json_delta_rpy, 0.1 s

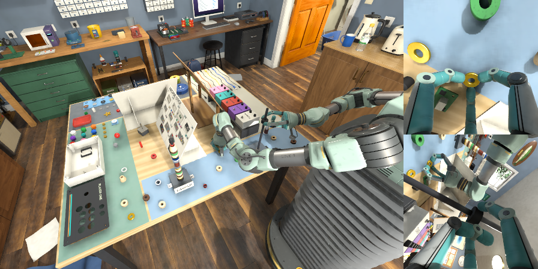R 455 192 223, 42 90 -7, 2 7 100, 36, tips 0 29 102, 22 11 148, -22 10 148. L 555 386 2, 0 0 -100, -91 42 0, 26, tips 0 23 133, 18 -10 134, -18 -10 134. Base. Camera -76 753 857, 66 -27 -70, -42 -90 -5

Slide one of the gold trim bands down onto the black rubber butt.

{"right": {"grip": 0.15}, "left": {"grip": 0.07, "thumb": {"thumb_x": 0.0, "thumb_y": -2.1, "thumb_z": -0.8}, "index": {"index_x": -3.4, "index_y": 2.3, "index_z": -1.5}, "middle": {"middle_x": 2.0, "middle_y": 2.1, "middle_z": -1.6}}}
